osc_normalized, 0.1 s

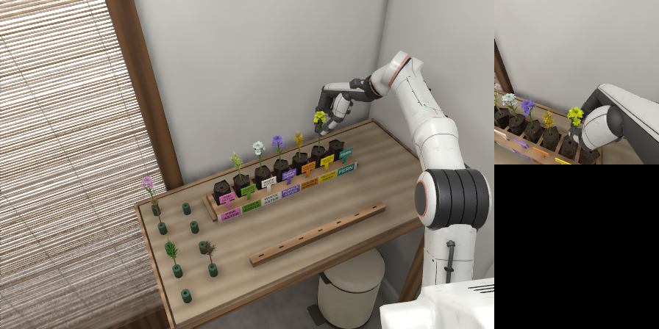R 742 -102 176, -2 44 -90, 100 8 2, 0, tips 22 56 176, 23 75 178, 9 64 89, -15 60 80, -31 59 72. Base. Camera -80 356 918, 70 -19 -68, -33 -94 -8

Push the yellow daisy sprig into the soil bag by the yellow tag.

[0.000, 0.000, -0.016, 0.000, 0.000, 0.000, 1.00, 0.000, 0.000, 0.000, 0.000, 0.000, 0.000, 0.000, 0.000, 0.000, 0.000, 0.000, 0.000, 0.000, 0.000, 0.000, 0.000, 0.000, 0.000]
